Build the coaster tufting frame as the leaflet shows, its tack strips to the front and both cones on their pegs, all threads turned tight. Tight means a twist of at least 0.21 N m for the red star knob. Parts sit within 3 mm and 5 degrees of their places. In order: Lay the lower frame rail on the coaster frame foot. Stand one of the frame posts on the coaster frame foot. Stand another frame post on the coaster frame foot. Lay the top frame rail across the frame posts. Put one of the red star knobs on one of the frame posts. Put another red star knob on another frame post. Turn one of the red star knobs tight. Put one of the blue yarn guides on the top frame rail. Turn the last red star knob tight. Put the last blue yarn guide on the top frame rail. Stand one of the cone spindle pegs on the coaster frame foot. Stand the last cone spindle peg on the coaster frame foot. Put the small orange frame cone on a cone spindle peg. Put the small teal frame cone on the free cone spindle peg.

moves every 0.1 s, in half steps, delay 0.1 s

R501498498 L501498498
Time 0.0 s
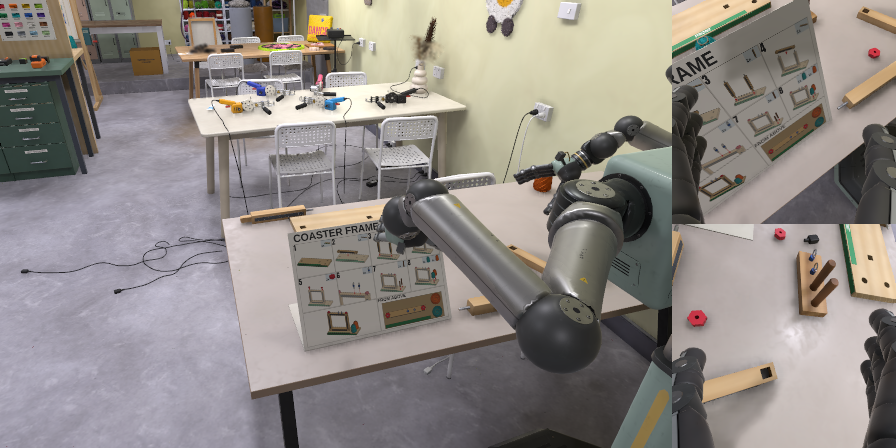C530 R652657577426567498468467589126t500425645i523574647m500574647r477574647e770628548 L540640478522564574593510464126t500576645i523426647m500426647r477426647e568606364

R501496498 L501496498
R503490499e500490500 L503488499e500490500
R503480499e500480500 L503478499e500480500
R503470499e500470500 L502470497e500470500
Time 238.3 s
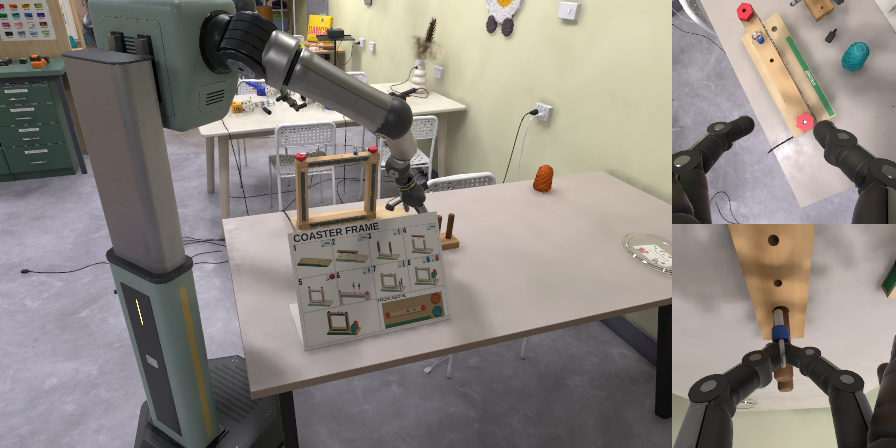C530 R573684589548586517466500594000t500492644i523591639m500502645r477585642e528579512 L467597616551586507475523406048t500533645i523397629m500468647r477397629e375493640

R488378502504466500500t500506498m500491496r500496502
R488378502503462501500t500507497i500499500m500490495r500496502
R487378505503458501500
R486378508504456500500
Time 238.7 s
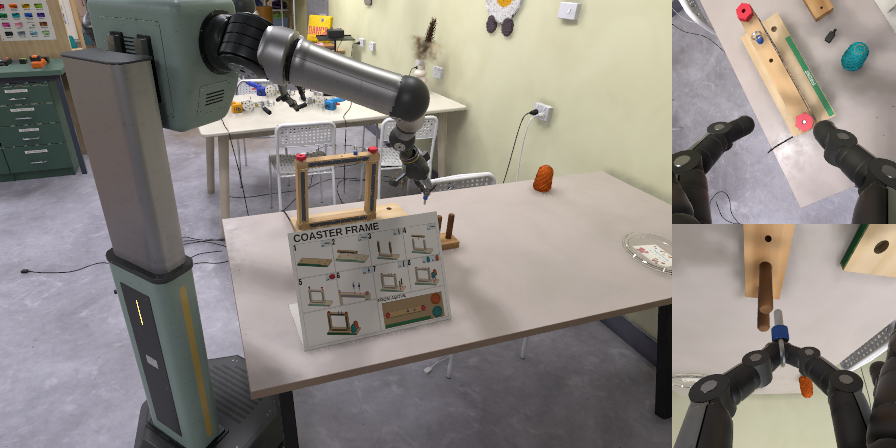C530 R571659590542585531444498583000t500492645i523589640m500501646r477580644e534564499 L467597615551586507475523406048t500533645i523397629m500468647r477397629e375492639

R476382511505456501500
R467384514504454502500
R453390522503452501500
R439402530503452501500
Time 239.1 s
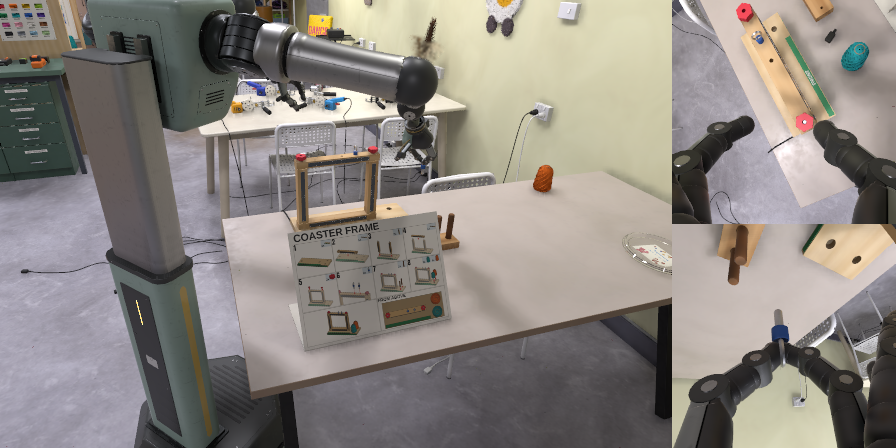C530 R566633593529584545420495560000t500492645i523584643m500501646r477578645e534553488 L467596615551586507475523406048t500533645i523397629m500468647r477397629e375492639

R423418539503452501500
R411436546503452501500
R401462549503454501500e508496534
R396478555503454501500
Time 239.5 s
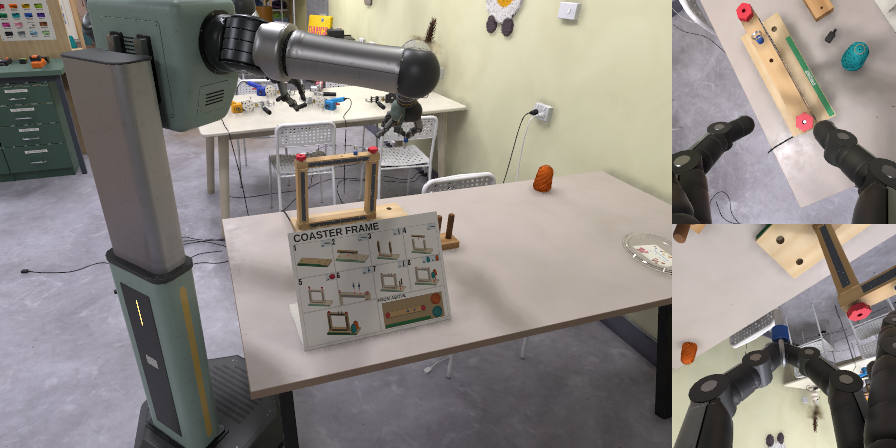C530 R550616601511583554404494528000t500492645i523584643m500501646r477578645e534549488 L467596615551586507475523406048t500534645i523397629m500468647r477397629e375492639

R395492553503456501500
R393500554503458501500
R395504553502462499500
R394510552502464499500
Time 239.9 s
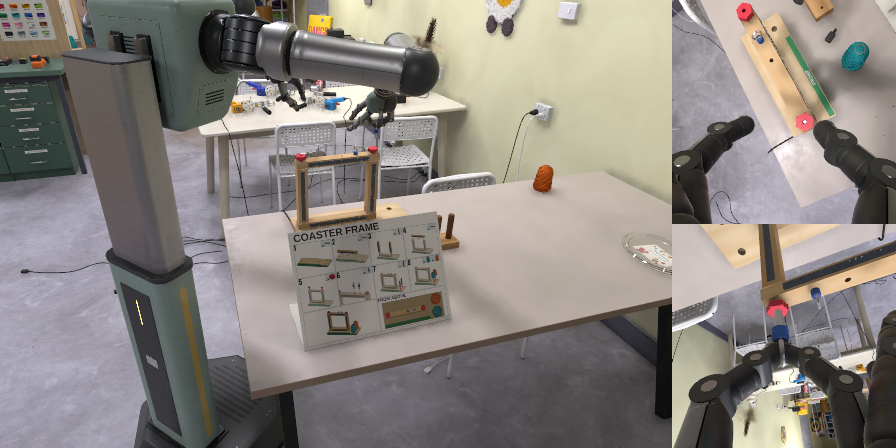C530 R527614613492582556400494495000t500492645i523584643m500501646r477578645e536551498 L467597615550586507475523406048t500533645i523397629m500468647r477397629e376492639

R401528548503468501500e499520567
R417548540503472501500
R448558525503480498500
R474562510502486499500
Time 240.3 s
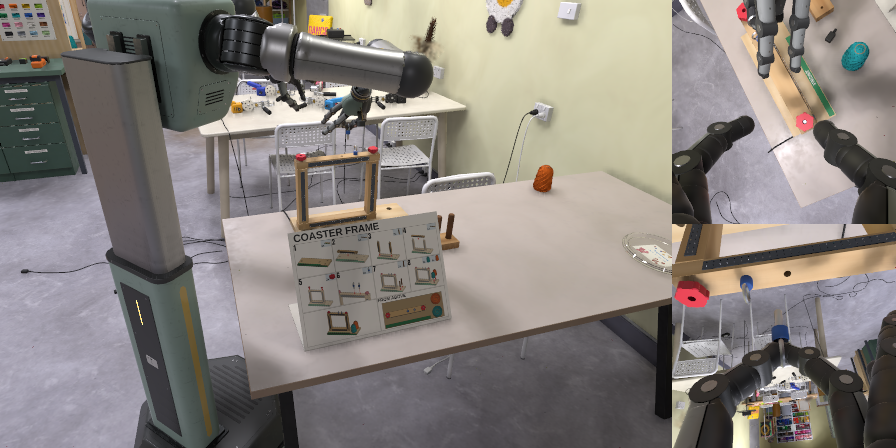C530 R506620623479582554405495470000t500492644i523584643m500501646r477578645e536556512 L467597615551586507475523406048t500533645i523397629m500468647r477397629e376492639

R491538500
hold
R499498498502500499500
hold
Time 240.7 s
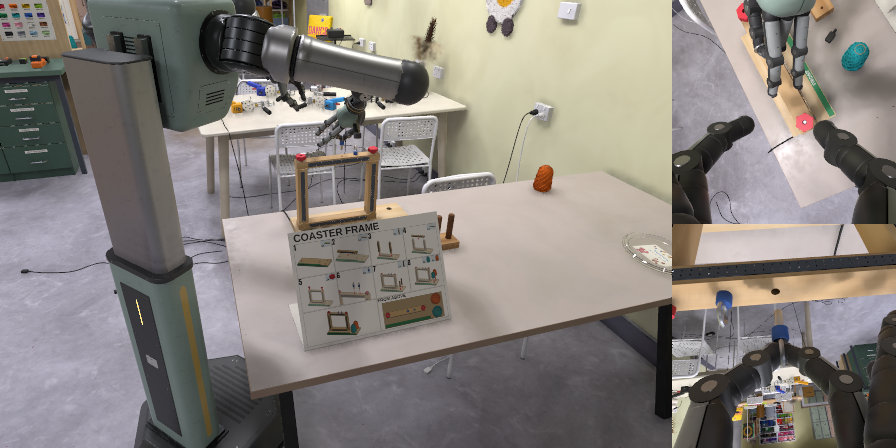C530 R503629625475581553407495464000t500492644i523584643m500501646r477578645e535560514 L467596615550586507475523406048t500533645i523397629m500468647r477397629e376492639

hold
R496512498
R498526497499500498500
R498520497
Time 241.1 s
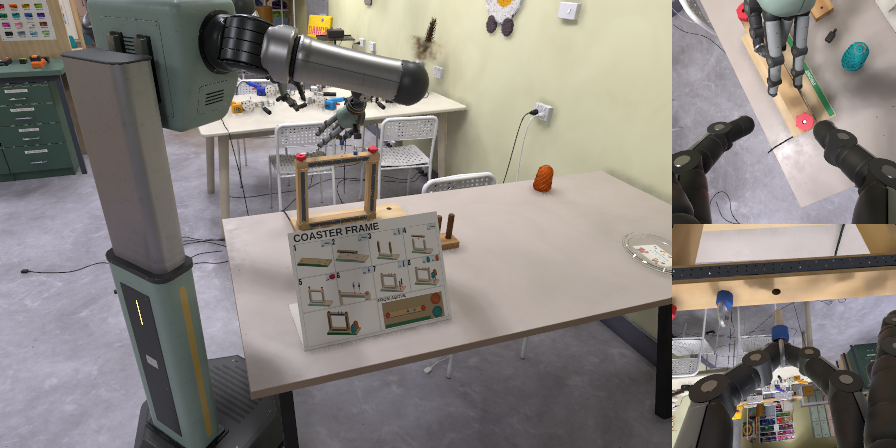C530 R503630625476581553407496464000t500492644i523584643m500501646r477578645e535560514 L467596615551586507475523406048t500533645i523397629m500468647r477397629e376492639

hold
hold
hold
R497498499
R497502499499498498500
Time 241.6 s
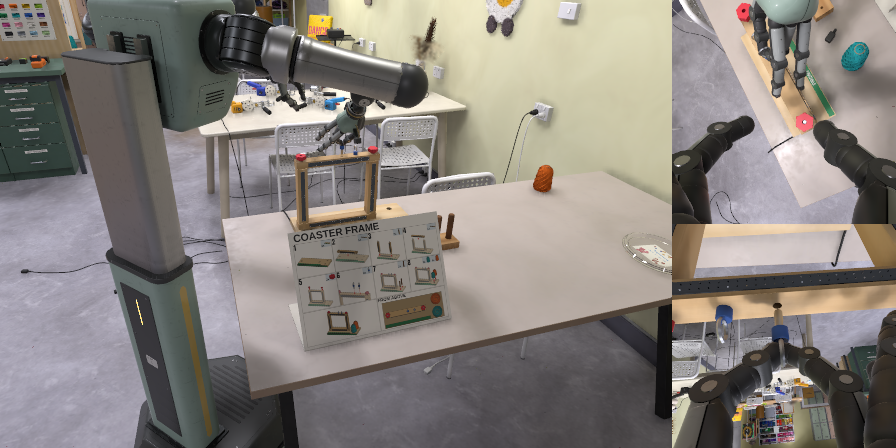C530 R503633624476582553407496464000t500492644i523584643m500501646r477578645e535561514 L467596615551586507475523406048t500533645i523397629m500468647r477397629e376492639

R497506499
R497508499
R497510499
R497508499
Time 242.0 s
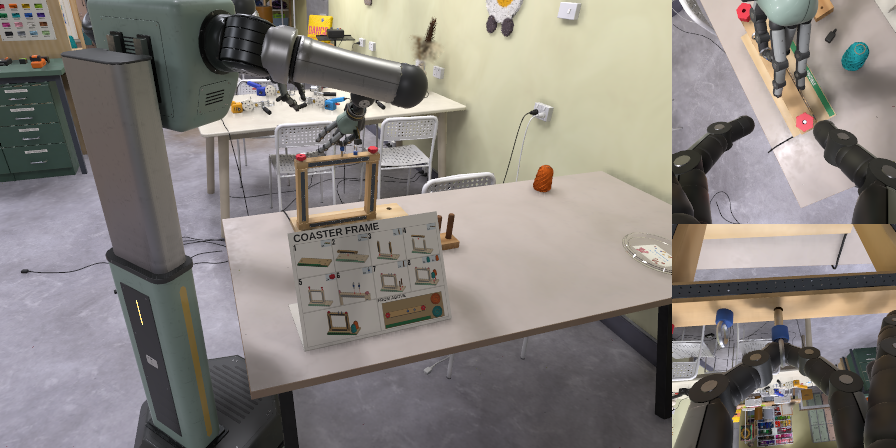C530 R503634624476582552407496463000t500492645i523584643m500501646r477578645e534562515 L467596615551586507475523406048t500533645i523397629m500468647r477397629e376492639

R497504499
hold
hold
R496508498
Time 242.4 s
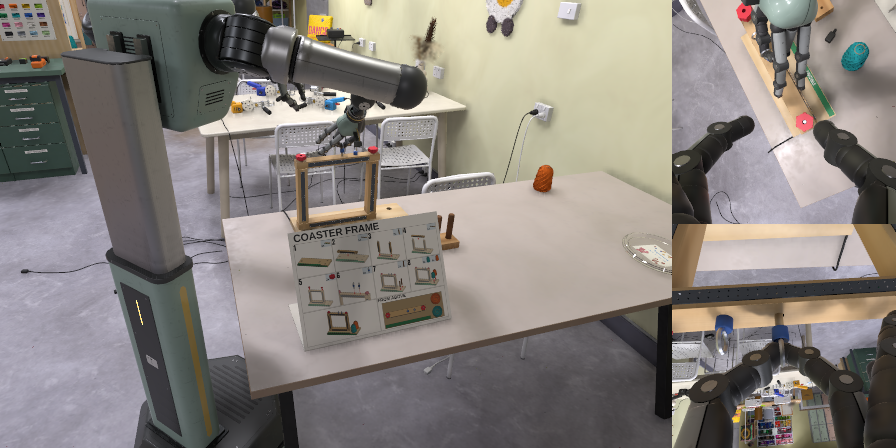C530 R504635624476582552407496463000t500492644i523584643m500501646r477578645e534562515 L467596615551586507475523406048t500533645i523397629m500468647r477397629e376492639

R496518498
R497518499
R497512499
hold
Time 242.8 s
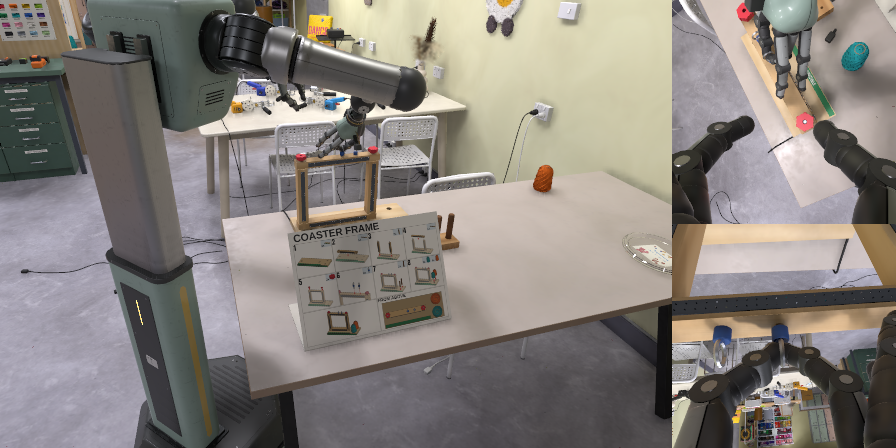C530 R503639624476582552407496463000t500492644i523584643m500501646r477578645e534564515 L467597615551586507475523406048t500533645i523397629m500468647r477397629e376492639

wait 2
R497500499
hold
Rt500506497i500506496m500492495r500502499
Rt500500499m500501498r500511494
Rt500494500i500513491m500510500r500518489
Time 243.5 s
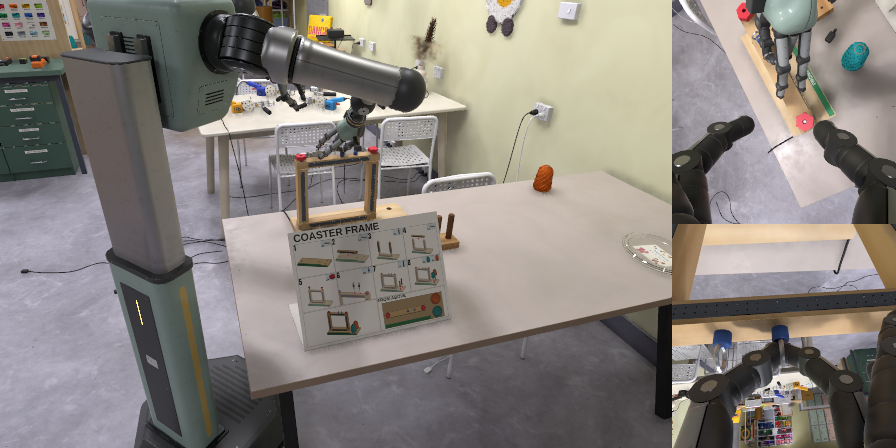C530 R503639624476582552407496463000t500492644i523584643m500502646r477578645e534564515 L467596615551586507475523406048t500533645i523397629m500468647r477397629e376492639

Rt500491501i500518486m500513502r500521486
Rt500491501m500514502r500515489
Rt500495500i500509492m500512502
R498492497t500498500i500504496m500504501
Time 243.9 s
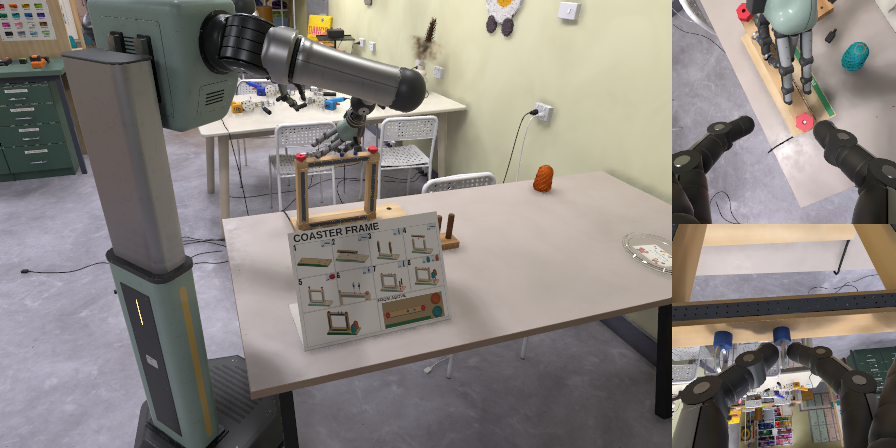C530 R504640624476582552407496463009t500485645i523598634m500512646r477599632e534564515 L467597615551586507475523406048t500533645i523397629m500468647r477397629e376492639

R500484491i500503498m500499500
R504472484i500502498
R508462477i500504496
R507450480
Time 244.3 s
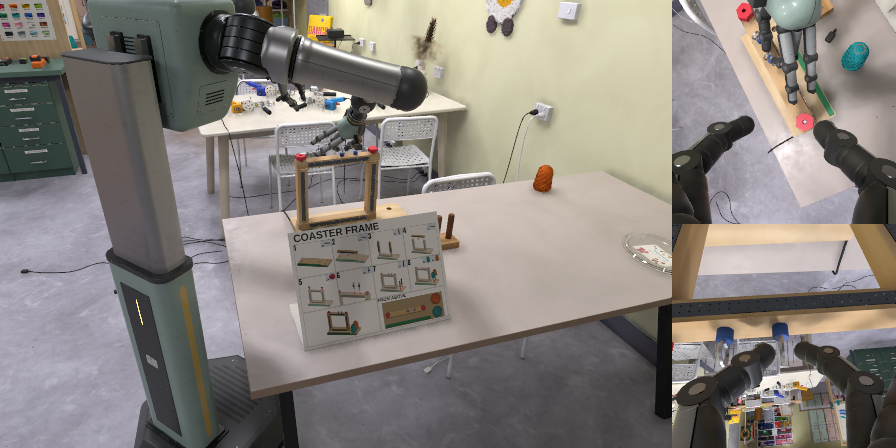C530 R504637622476582552407496463015t500483645i523600632m500516647r477602629e534563513 L467597615551586507475523406048t500533645i523397629m500468647r477397629e376492639

R500438488
R498448497
R498472501
hold
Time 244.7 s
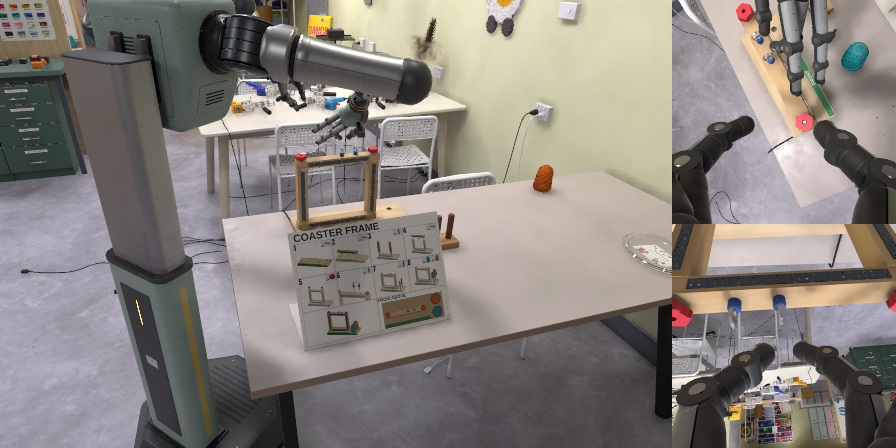C530 R505625620476582552407497463014t500483645i523602629m500515647r477602629e536558509 L467596615551586507475523406048t500533645i523397629m500468647r477397629e375492639

hold
hold
Rt500497501i500499501m500503501r500499501
Rt500483505i500492506m500517504r500493506
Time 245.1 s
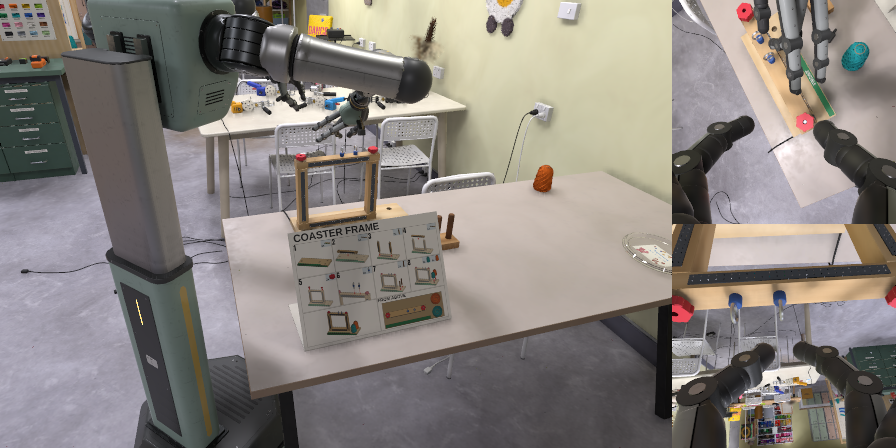C530 R506625620476582552407496463014t500483645i523602629m500515647r477602629e536558509 L467597615551586507475523406048t500533645i523397629m500468647r477397629e376492639

Rt500465506i500482513m500538505r500483513
Rt500450501i500476515m500542502r500476515
Rt500454496i500479512m500541497r500479512
Rt500470494m500527494r500486506
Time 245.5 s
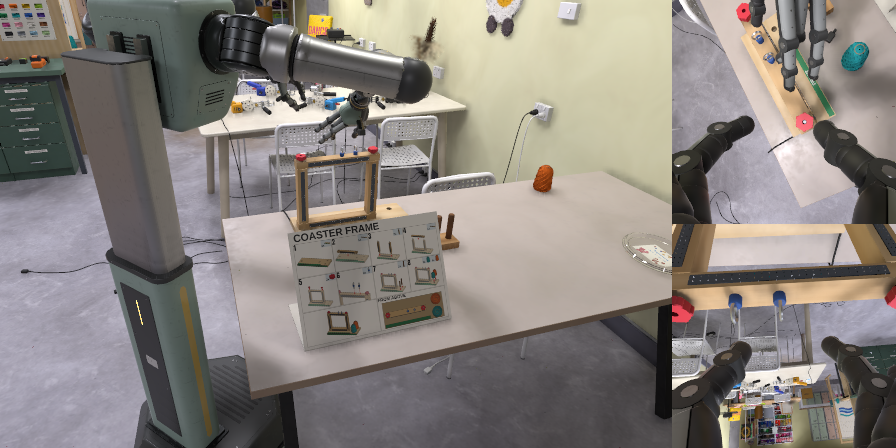C530 R506625620476582552407496463074t500455651i523587640m500547652r477588640e536558509 L467596615551586507475523406048t500533645i523397629m500468647r477397629e376492639

Rt500484495
hold
hold
R529520481499510498500t500501499i500496500m500497500r500496500
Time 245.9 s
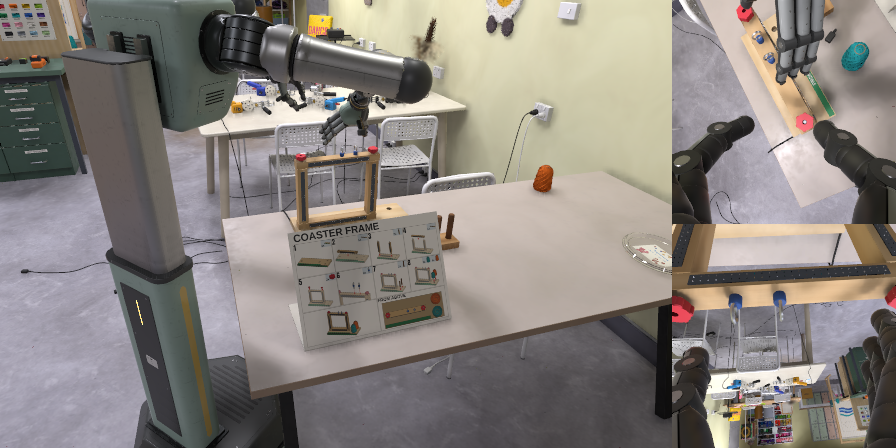C530 R506625620476582552407496463126t500426646i523575647m500573647r477574646e536558509 L467596615551586507475523406048t500533645i523397629m500468647r477397629e376492639

R563542464499520498500t500506499i500493500m500493500r500493500
R582552453498530501500t500509500i500490500m500490500r500490500e497500451
R588554448498538501500t500510500i500490500m500490500r500490500e496500452
R590556448497544499500t500509500i500489500m500490500r500490500e494504457
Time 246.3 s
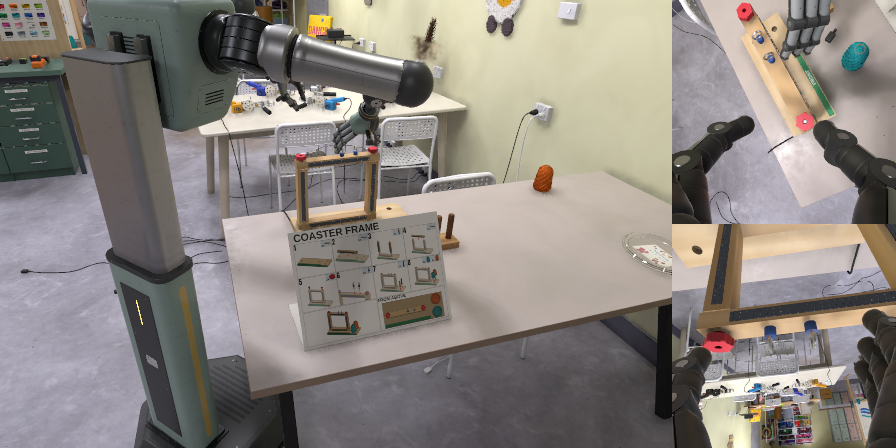C530 R518633614484583554403496477117t500431645i523567647m500566647r477566647e535558502 L467596615551586507475523406048t500533645i523397629m500468647r477397629e376492639

R592560447497548499500t500508500i500489500m500489500r500490500e494506465
R588558452497550499500t500506500i500489500m500489500r500489500
R589558449495552499500t500506499i500489500m500488500r500489500
R590558448495554499500t500507499i500489500m500489500r500488500
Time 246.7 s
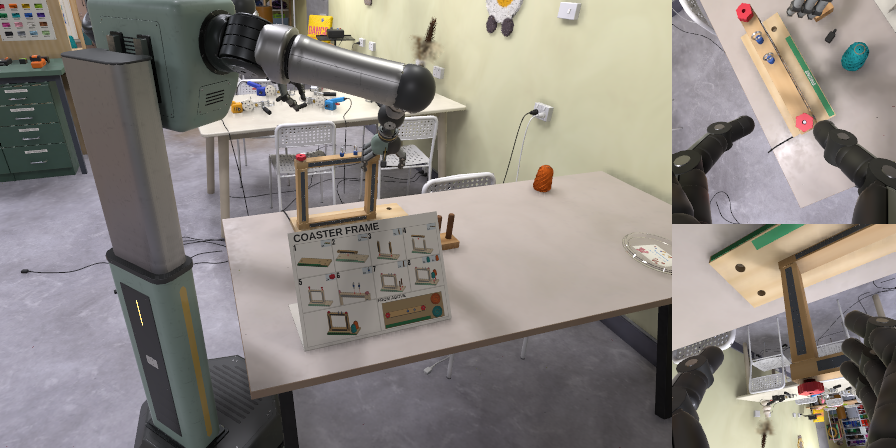C530 R539646603503584555401496511095t500441646i523554647m500553647r477554647e534559493 L467596615551586507475523406048t500533645i523397629m500468647r477397629e375492639

R591560450496554498500t500508499i500489500m500488500r500488500
R590562451495552496500t500509500i500489500m500488500r500488500
R584564454494550497500t500509500i500489500m500488500r500488500
R580574459495546499500t500510500i500488500m500490500r500489500
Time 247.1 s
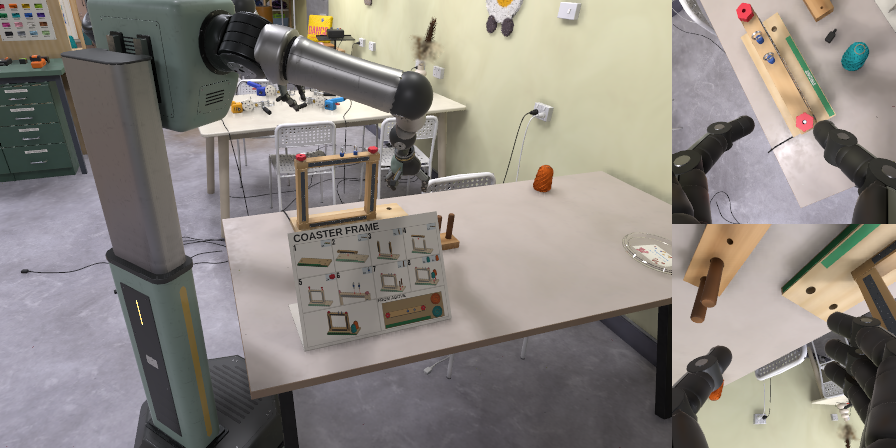C530 R560659592524586546413498549073t500448645i523541647m500539647r477540647e533562491 L467596615551586507475523406048t500533645i523397629m500468647r477397629e375492639

R570578469496538498500t500510500i500495500m500495500r500495500
R550574487496528498500t500510500i500495500m500496500r500496500
R532564503496520498500t500510500e491540556
R514534508499510498500i500499500m500499500r500499500
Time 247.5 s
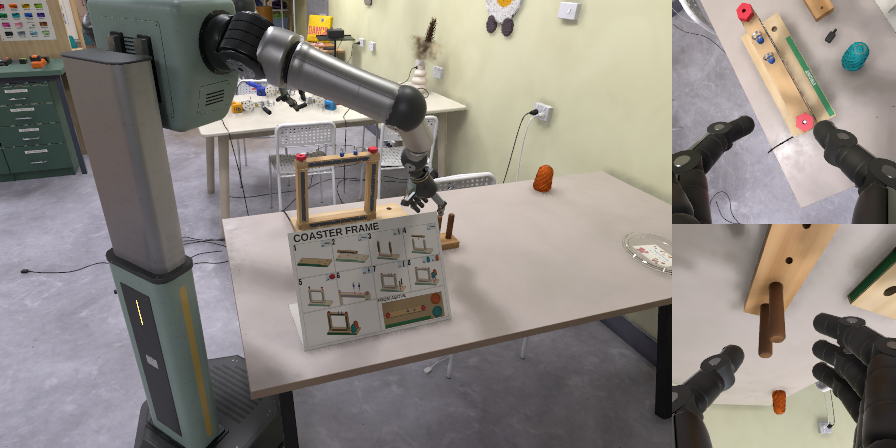C530 R576676585536587534431500572054t500459645i523531647m500531647r477531647e531571499 L467597615551586507475523406048t500533645i523397629m500468647r477397629e375492639

Rt500503499i500497499m500497499r500497499
Rt500501500i500499500m500499500r500499500
Rt500504500
R497498499t500502500i500499500
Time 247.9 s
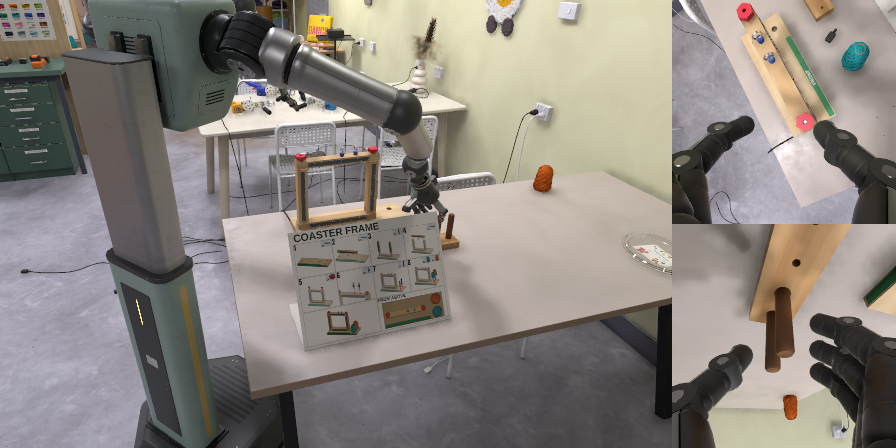C530 R578681586538587532434501575046t500465645i523529647m500528646r477528646e531574503 L467597615551586507475523406048t500533645i523397629m500468647r477397629e375492639

Rt500506499i500497499m500498499r500497499
R504514507t500502500i500498500m500498500r500498500
R519544517i500499500m500500501r500500501
R525560523t500503500i500498500m500498500r500499500
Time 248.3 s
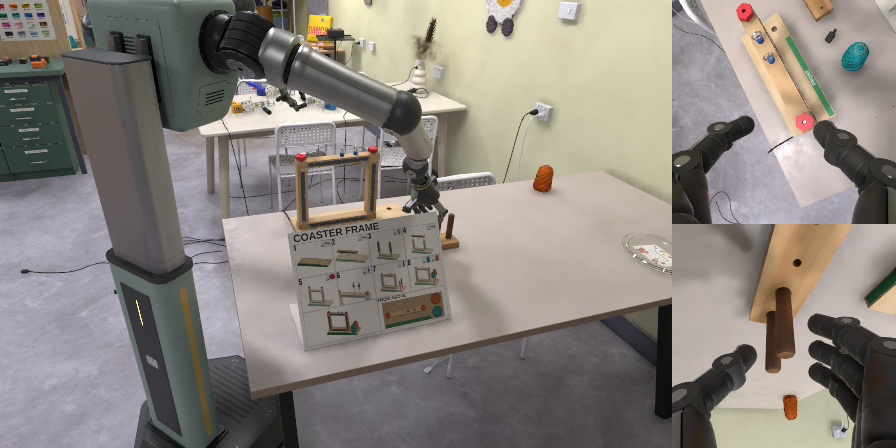C530 R579682586538587532434501575041t500469645i523527646m500527646r477527646e530575504 L467596615551586507475523406048t500533645i523397629m500468647r477397629e375492639

R524556521t500501500i500499500m500499500r500499500
R518542515t500501500
R510530510t500505499i500497499m500497499r500496499
R504516507t500501500i500501500m500499500r500499500
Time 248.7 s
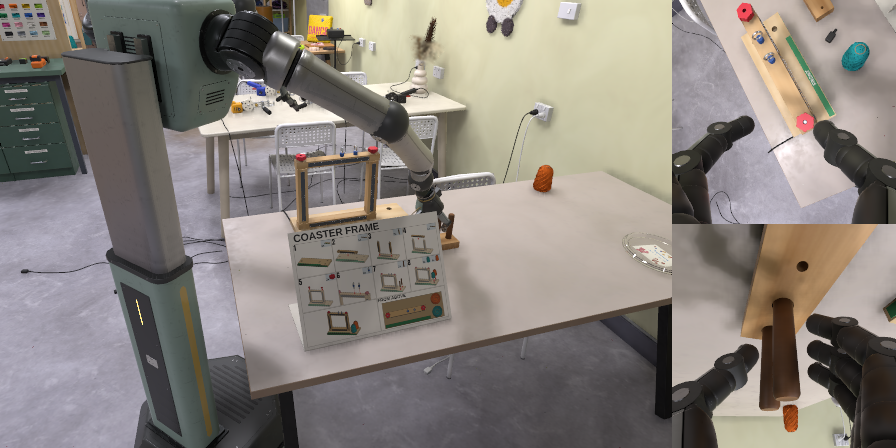C530 R584695591538587532434501575039t500470645i523526647m500527647r477527647e525584517 L467597616550586507475523406048t500533645i523397629m500468647r477397629e375492639

Rt500502500i500499500m500499500r500499500
Ri500501500m500501500r500502500
Ri500501500m500501500r500501500
R497498499
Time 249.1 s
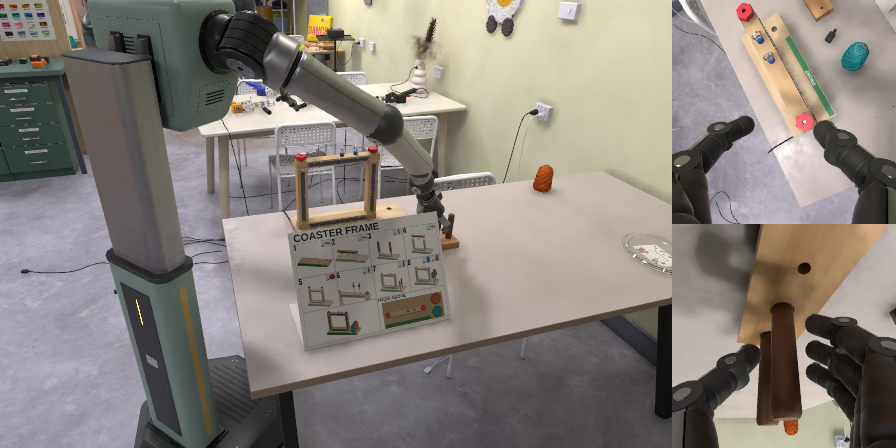C530 R585697592538587532434501575036t500472645i523526646m500526646r477526646e524586520 L467596615551586507475523406048t500533645i523397629m500468647r477397629e375492639

hold
Rt500499500
Rt500503500i500497500m500497500r500497500
Rt500506500i500494500m500493500r500494500
Rt500510500i500490500m500490500r500490500
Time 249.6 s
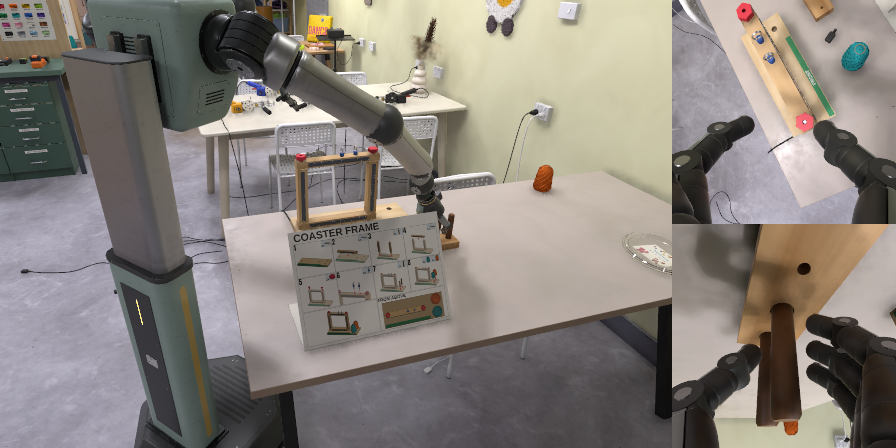C530 R585697592538587532434501575034t500473645i523525646m500525646r477525646e524586520 L467597615551586507475523406048t500533645i523397629m500468647r477397629e375492639

Ri500493500m500493500r500493500
Rt500503500i500499500m500499500r500499500
Ri500499500m500499500r500499500
Ri500497500m500499500r500497500
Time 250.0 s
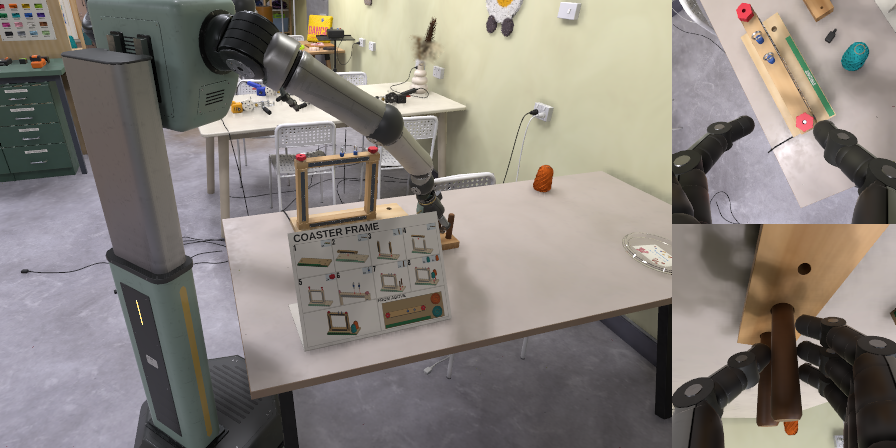C530 R585697592538587532434501575020t500481645i523518646m500518647r477518646e524586520 L467596615551586507475523406048t500533645i523397629m500468647r477397629e375492639

Ri500496500m500499500r500495500
Ri500501500r500501500
Rt500506498i500499499m500497499r500499499
Rt500511496i500496498m500494498r500497498
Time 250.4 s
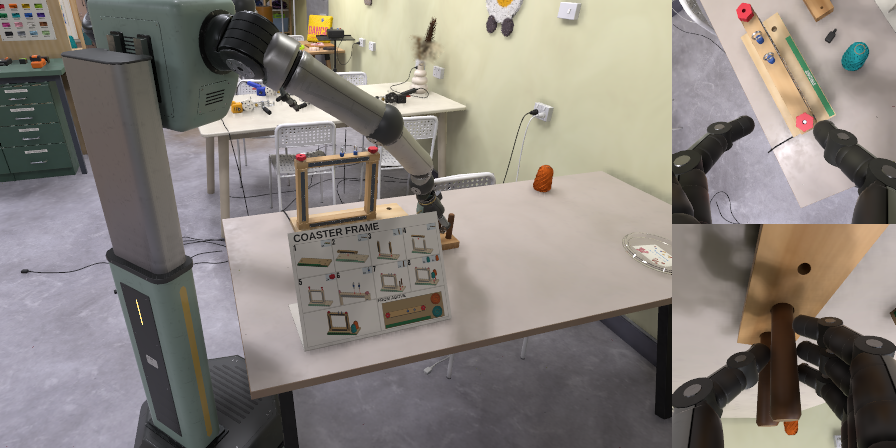C530 R585697592538587532434501575020t500480645i523517646m500518647r477516646e524586520 L467596615551586507475523406048t500533645i523397629m500468647r477397629e375492639

Rt500513495i500494498m500493498r500494498
R497492499t500510497m500492498
R497484499m500490497
R498472497m500488496
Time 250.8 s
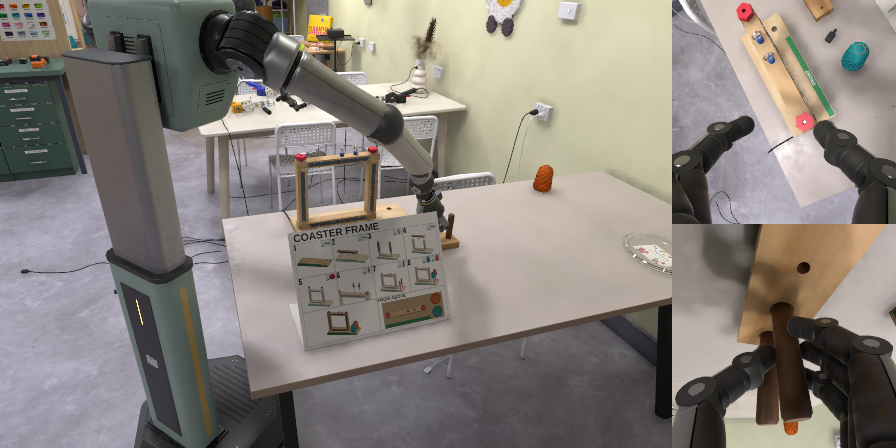C530 R585697592538587532434501575016t500486643i523511644m500519647r477511644e524586520 L467597615551586507475523406048t500533645i523397629m500468647r477397629e375492639

R498464497i500499500r500499500
R499454498m500487496r500499500
R497446499i500499500r500499500
R497454502
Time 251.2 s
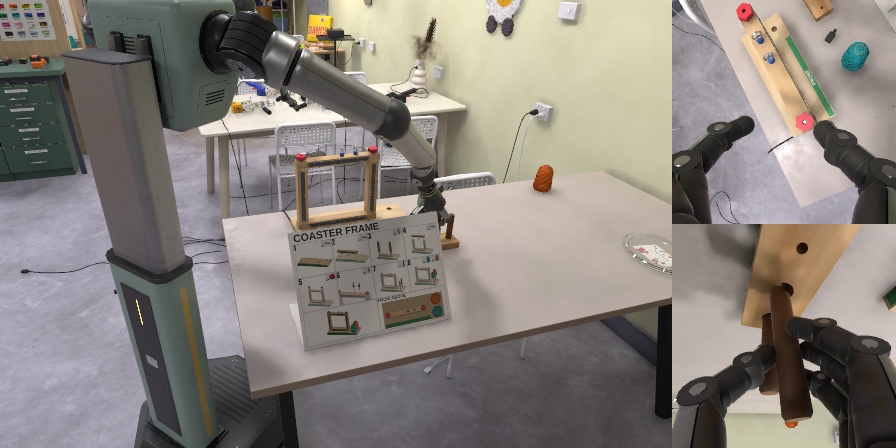C530 R585689592538587532434501575016t500486643i523511644m500519647r477510644e527582516 L467596615551586507475523406048t500533645i523397629m500468647r477397629e375492639

R496478500
R497492499
hold
hold
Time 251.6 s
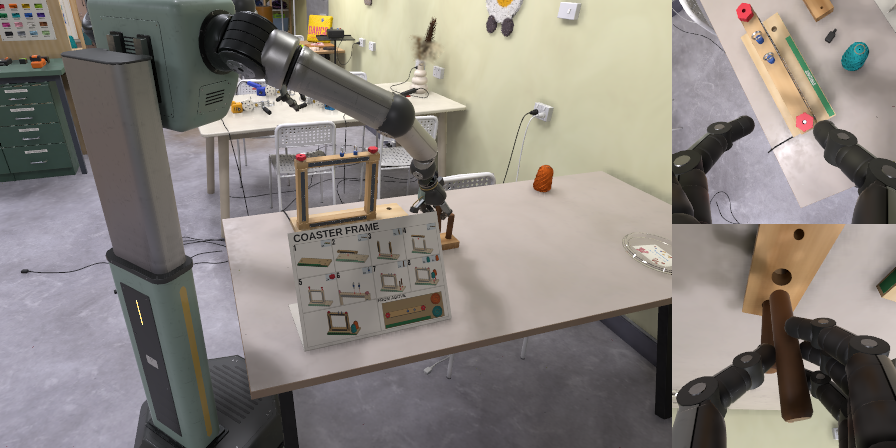C530 R585685592538587532434501575016t500486643i523510644m500519647r477510644e529578513 L467596615551586507475523406048t500533645i523397629m500468647r477397629e375492639

R478494526500498500500
R457490557503494501500
R442488577504490502500e494504545
R443488581505486504500
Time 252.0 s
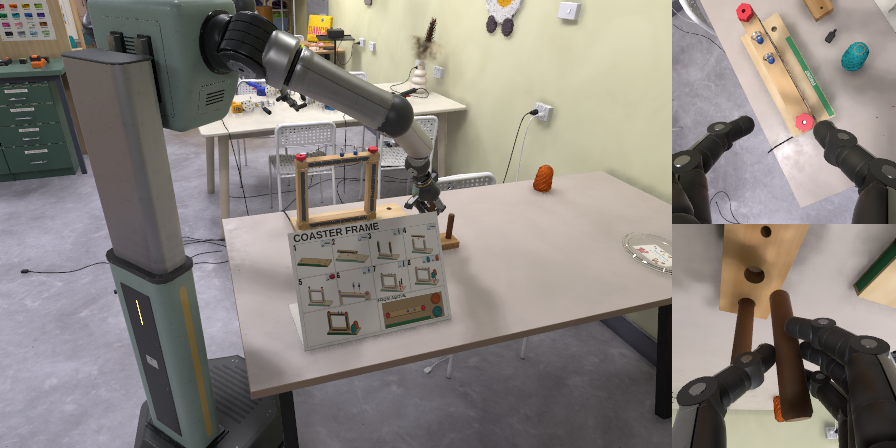C530 R580684600537586534432500573016t500486643i523510644m500519647r477510644e528579515 L467596615550586507475523406048t500533645i523397629m500468647r477397629e375492639

R438490586505484504500
R438494581503484505500
R440500580503484505500
R446506575503486505500
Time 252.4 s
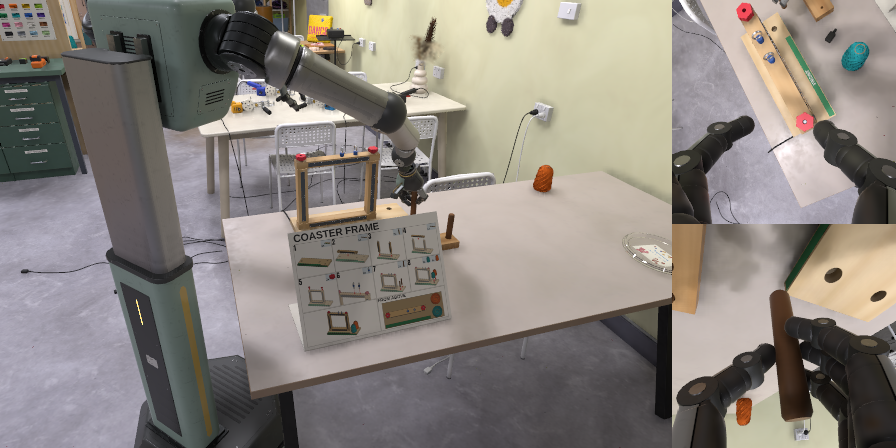C530 R567683618529587540424495565016t500486643i523510644m500519647r477510644e526580525 L467597615551586507475523406048t500533645i523397629m500468647r477397629e376492639

R454516561504490502500
R467522539503494501500
R483516514t500507498i500499500m500486495r500499500
hold
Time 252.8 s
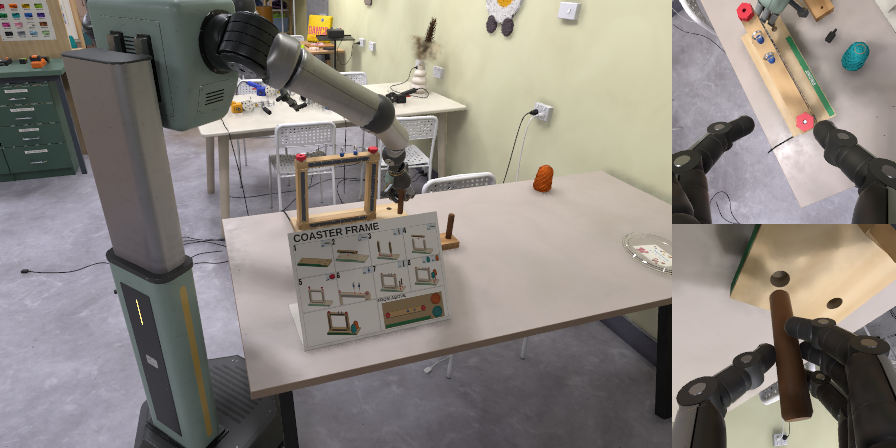C530 R559687630524587544420492559016t500486643i523510644m500519647r477510644e520584536 L467597616551586507475523406048t500533645i523397629m500468647r477397629e376492639

R498498497500500500500
R497496499
hold
hold
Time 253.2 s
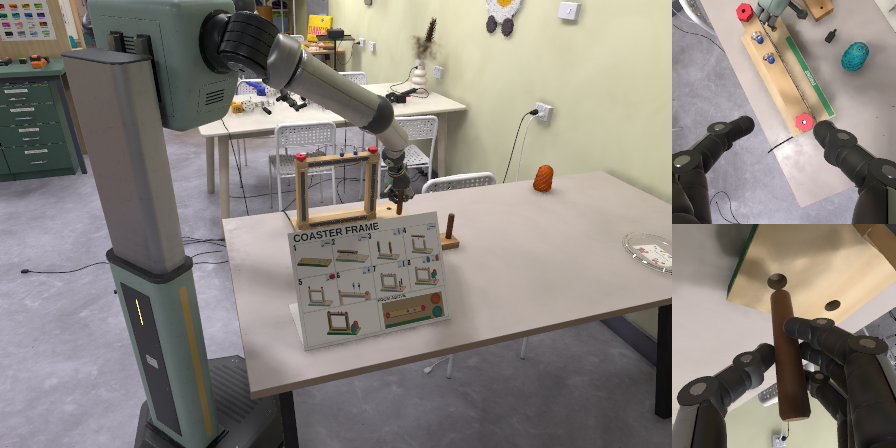C530 R558687630524587544420492559016t500485644i523509644m500519647r477509644e520585537 L467596615551586507475523406048t500533645i523397629m500468647r477397629e376492639

hold
R496508498499500498500
R495518496498500497500
R494518497
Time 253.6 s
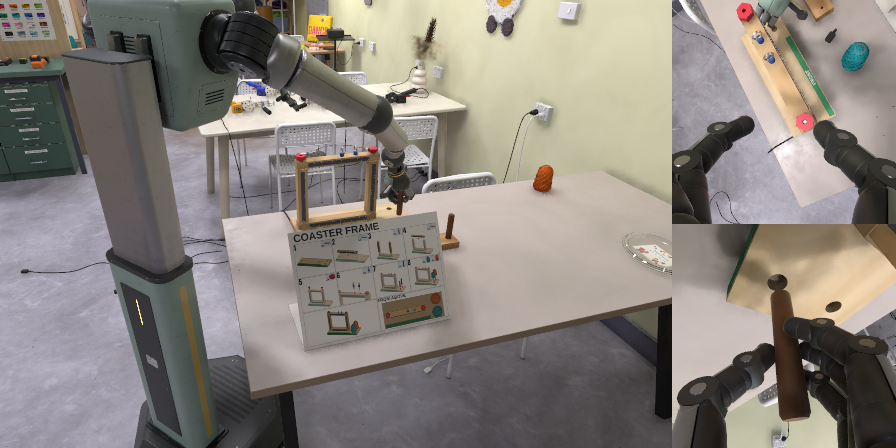C530 R558689630525587543420493559016t500485644i523509644m500519647r477509644e519585538 L467596615551586507475523406048t500534645i523397629m500468647r477397629e376492639

R496512500499500498500
R499510498
R496510498
R496508498
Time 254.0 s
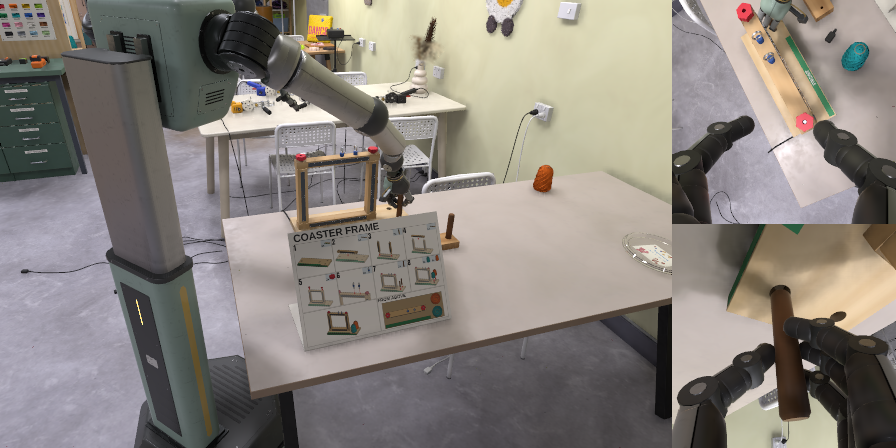C530 R559692630525587543420494559016t500485644i523509644m500519647r477509644e517587540 L467597615551586507475523406048t500533645i523397629m500468647r477397629e376492639

R496508498
hold
hold
hold
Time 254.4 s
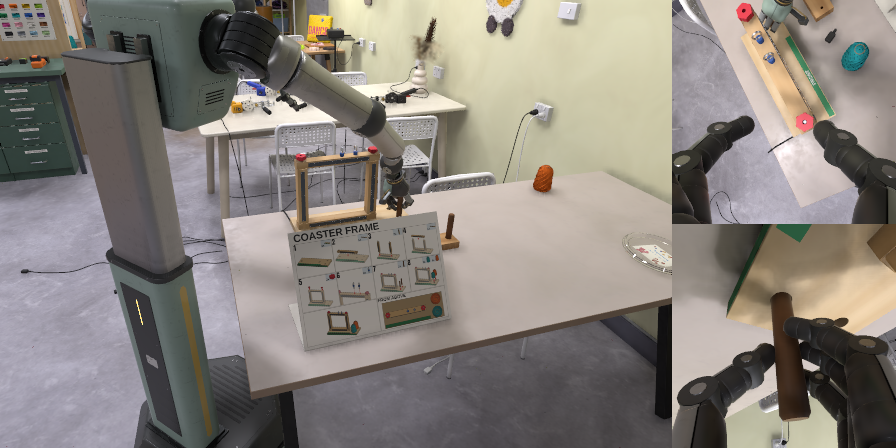C530 R558694630525587543420494559016t500485644i523509644m500519647r477509644e515588541 L467596615551586507475523406048t500533645i523397629m500468647r477397629e376492639

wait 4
R496504498
R496512498
R496514498
R497510499
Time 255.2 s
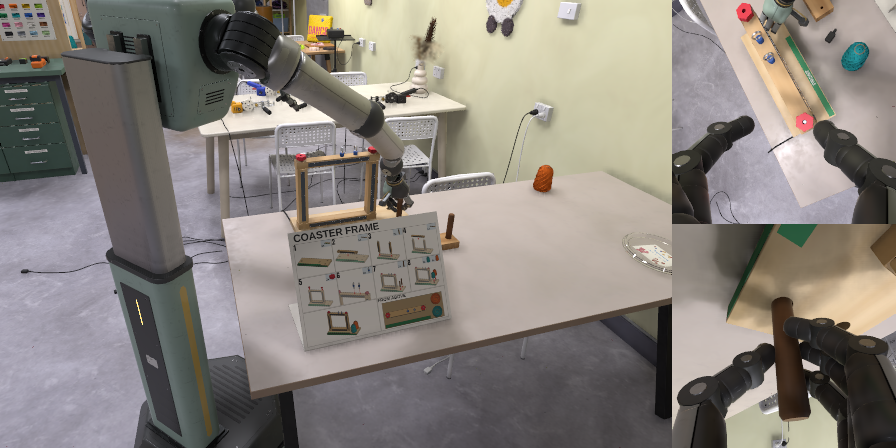C530 R558696630525587543420494559016t500485644i523509644m500519647r477509644e514589542 L467596615551586507475523406048t500533645i523397629m500468647r477397629e376492639

hold
hold
hold
hold
